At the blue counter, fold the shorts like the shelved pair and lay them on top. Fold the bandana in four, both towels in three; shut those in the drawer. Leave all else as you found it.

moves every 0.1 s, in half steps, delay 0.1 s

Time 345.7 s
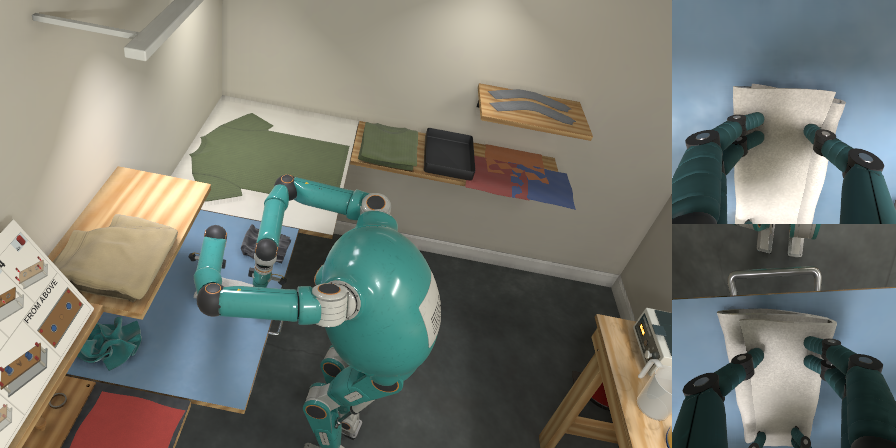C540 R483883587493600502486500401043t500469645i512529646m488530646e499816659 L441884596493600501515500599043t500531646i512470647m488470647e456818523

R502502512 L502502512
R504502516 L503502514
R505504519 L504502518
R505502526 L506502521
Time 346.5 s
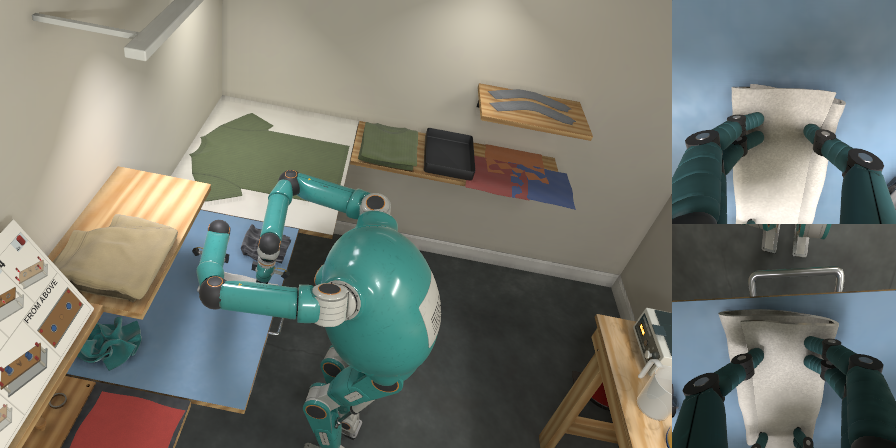C540 R485884596493600501486500401044t500469645i512530646m488530646e502817667 L443884604493600500515501599043t500531646i512470647m488470647e456819530

R506502534 L507502530
R505502532 L507502530
R507502530i500499500 L506502528
R506502528 L507502525
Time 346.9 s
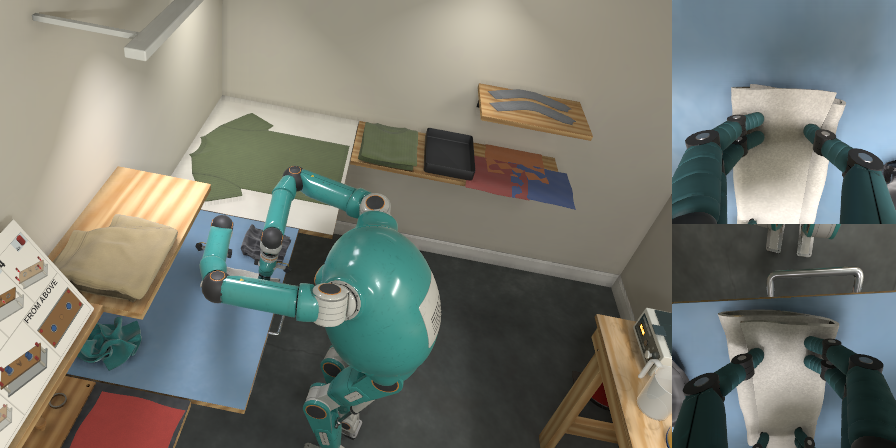C540 R486884603493600501486500401044t500469645i512530646m488530646e505817674 L444884611493600500515501599043t500530646i512470647m488470647e456820537

R505502526 L506502523
R506502521 L505502519
R504502518 L504502516
R502502512 L502502512
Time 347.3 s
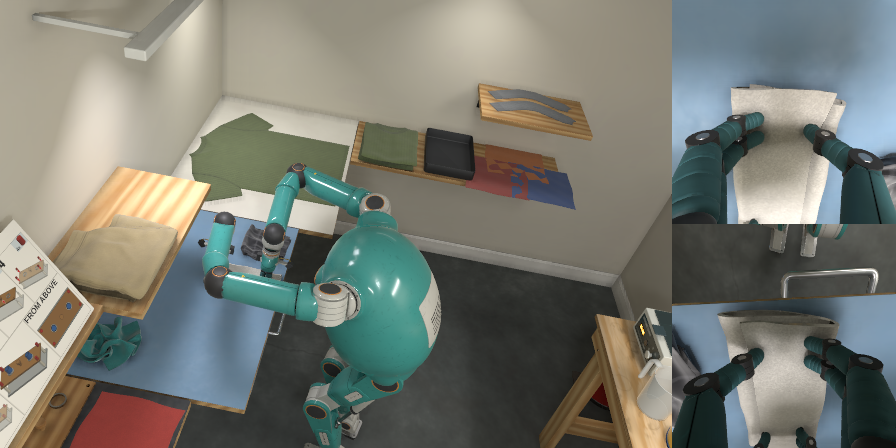C540 R488884608493600501486500401044t500469645i512530646m488530646e508816679 L445885616493600500515501599043t500530646i512470647m488470647e457820541

R501502508m500499501 L501502508
Ri500499501 Li500501500
Rt500500501
hold
Ri500499500
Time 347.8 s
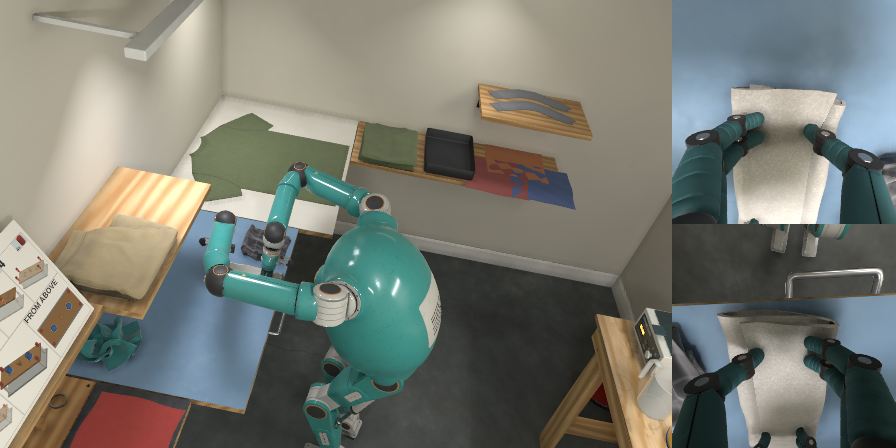C540 R488884609493600501486500401043t500469646i512530647m488530647e509816680 L445885617493600500515501599043t500530646i512471647m488470647e458820543

Rm500499499
R501494502 L500494500501500502500t500501500
R501480504499500503500 L502482499503500508500
R496470508500498506500 L502470495504496511500
R488466513503492508500t500500499m500501500 L502466487505492513500
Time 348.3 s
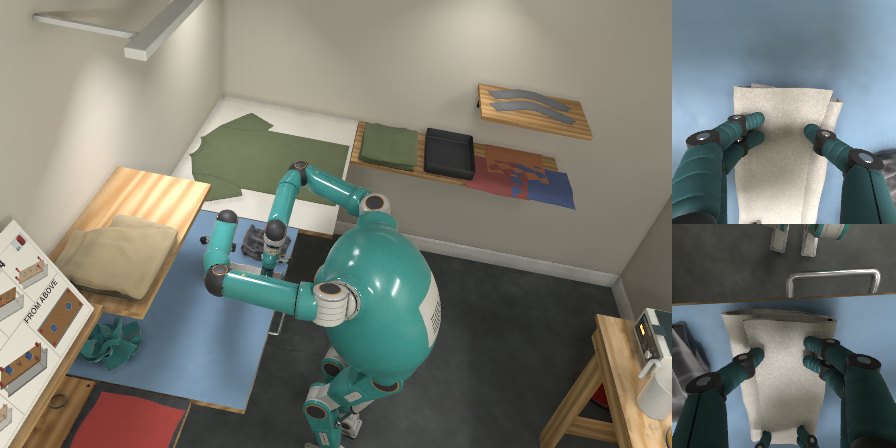C540 R488881610492600501486500401042t500469646i512529647m488529646e509815681 L446882617490599502514500599043t500531646i512471647m488471647e458819542

R483472519507484506500i500500499 L498472482507484512500
R484482521509476507500 L495482481510476511500
R482490521510472509500 L494490479512472509500
R479494525510470509500 L496494476512470509500t500499500
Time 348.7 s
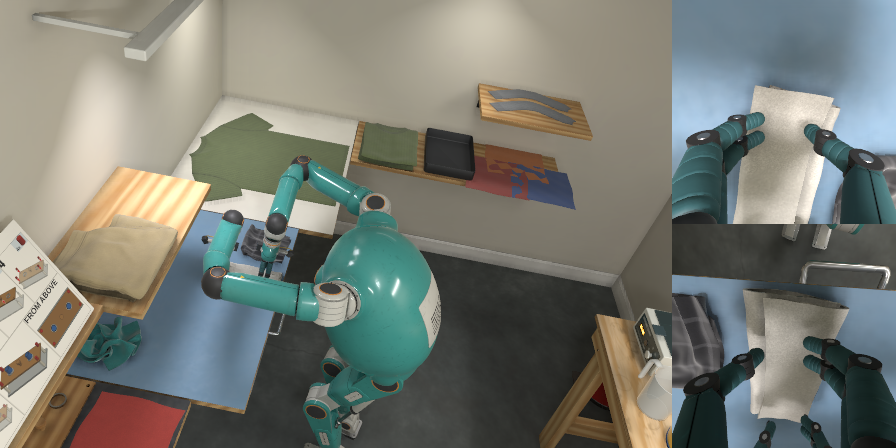C540 R484876615484599505502505400043t500469645i512529646m488529646e511810684 L445877612479598506498493600043t500531646i512471647m488471647e456816535

R477494525509470507500 L496494476512470509500
R475494526509470507500 L494492477512470509500
R476492528510470509500 L493492475512470509500
R476492528510470509500 L493494475512470509500
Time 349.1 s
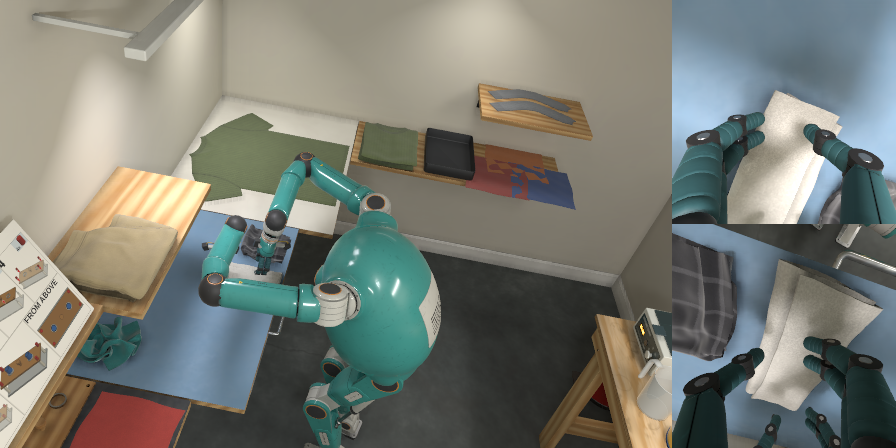C540 R479875620478597507522512403043t500469645i512529646m488529646e513809686 L444875608472595509479485596042t500530646i512471647m488471647e456815529

R475494526510470509500 L494494477512470509500
R475496524510468509500 L492494479512470509500
R474496522510470509500 L492496479514472508500
R471498519512472509500 L491496480514472508500
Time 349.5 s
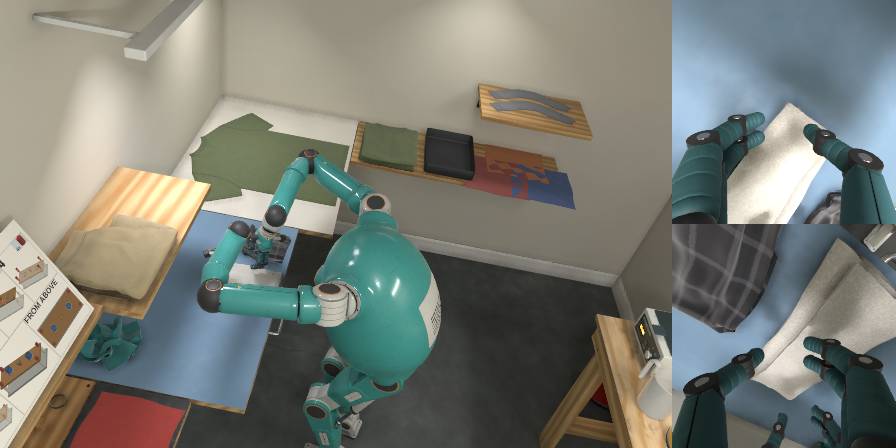C540 R474873626470595508543521412043t500469645i512529646m488529646e516807689 L442874603463592510459474587042t500530646i512471647m488471647e455816524

R468498516516474509500 L489498483515474505500
R469498514519474510500 L488498485519474506500
R467500510521474510500 L488500485521476505500i500499500
R465502509520476508500 L489500487521476505500
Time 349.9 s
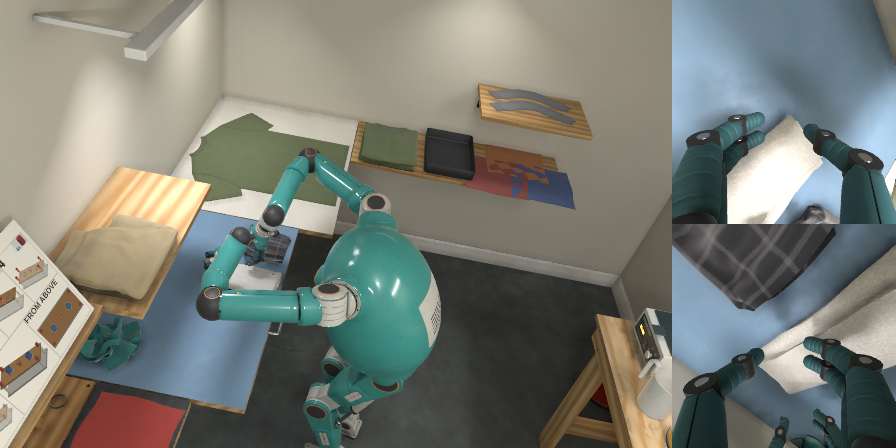C540 R466873629461591513557535426043t500469645i512529646m488529646e517806690 L440873599456589514444461573042t500530646i512471647m488471647e456817518

R465502509520476508500 L490502489521476505500
R464502507521476510500e489490487 L488502490519476506500
R464502507521476510500 L488500490519476506500e503508478
R463502509521474510500 L487500488521476505500e503506480
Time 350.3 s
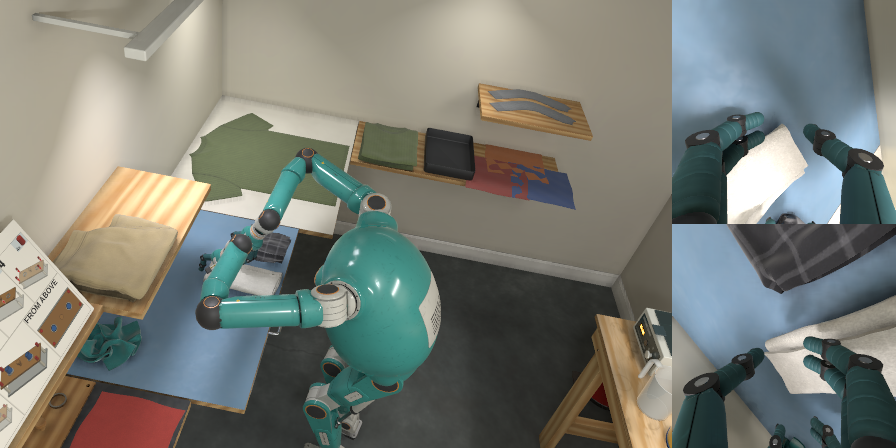C540 R458873631452586519567549444043t500469645i512529646m488529646e514804687 L437873597450584519434449555043t500530646i512470647m488471647e456821513

R463500509521474510500 L488500490521476505500
R465504509521476510500 L488504490521476505500
R469500507516478509500 L488500491519478506500
R476502504513484506500 L493502492512484504500
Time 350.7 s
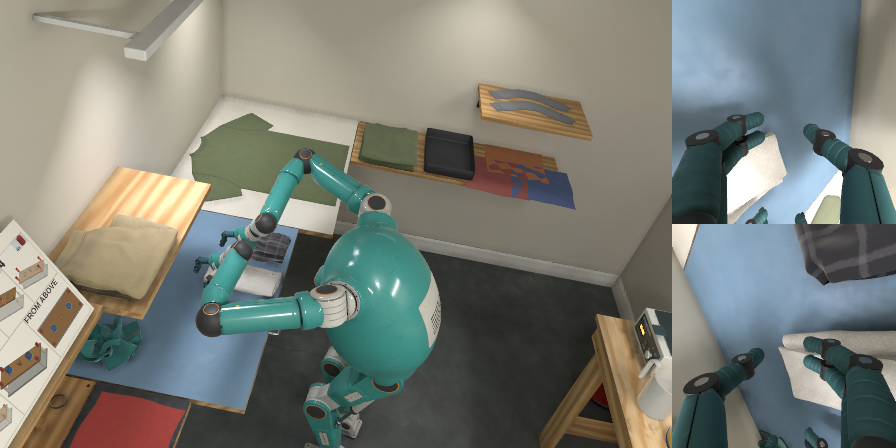C540 R450873633443579522572561466043t500469645i512529646m488529646e513804685 L434873594442579522429438533043t500530646i512470647m488471647e457823508

R484500504508490504500 L494500496507490502500
hold
R500500500501498502500
hold
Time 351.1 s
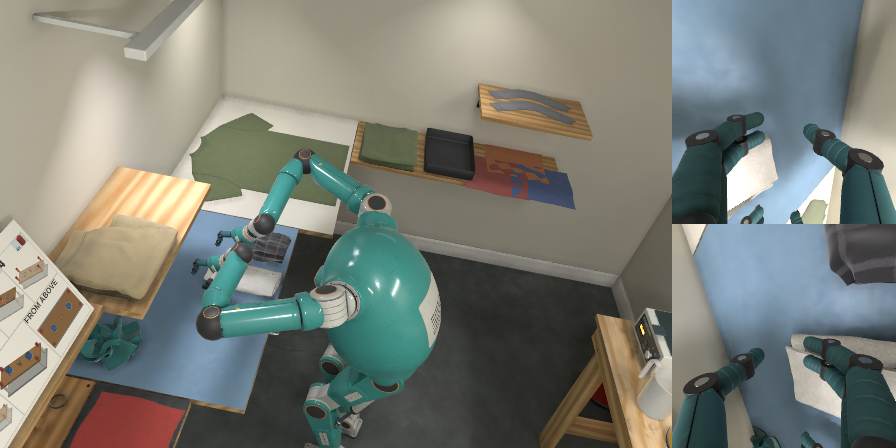C540 R447873634440577521572564474043t500469645i512529646m488529646e513804684 L433873593440577522427436526043t500530646i512470647m488471647e458825507

R501500502
B500501501
R500500500 B500504502
B501509504
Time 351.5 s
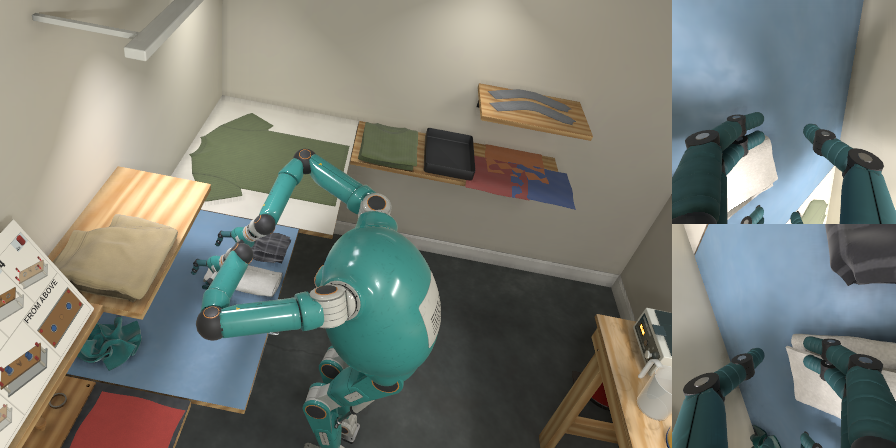C540 R447873633439577521572564474043t500469645i512529646m488529646e513804684 L433873593440577522427436526043t500530646i512470647m488471647e458825507

B501514507
B501519510
B502523511
B502527513
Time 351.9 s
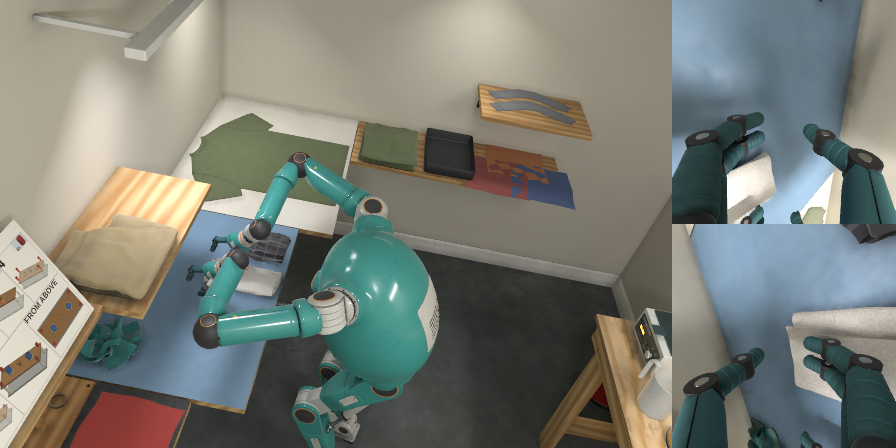C540 R443873624439577520573564476043t500469645i512529646m488529646e508804678 L430873584439577520427436524043t500530646i512470647m488471647e457825500

B502530514
B503533516
B503535517
B502536518
